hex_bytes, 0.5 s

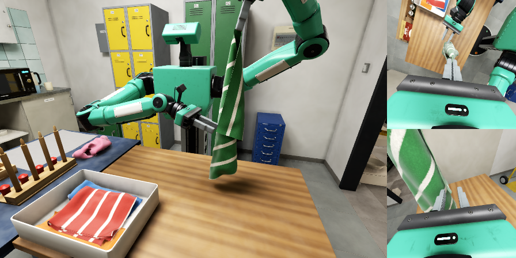R 65 232 582, 86 30 -42, -44 2 -90, 30. L 138 -77 616, -25 97 1, 7 0 100, 2. Base. Camera 516, 0 38 93, 100 0 0

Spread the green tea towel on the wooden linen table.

7E484881B800800800BA2800800800800800800FFA800800800
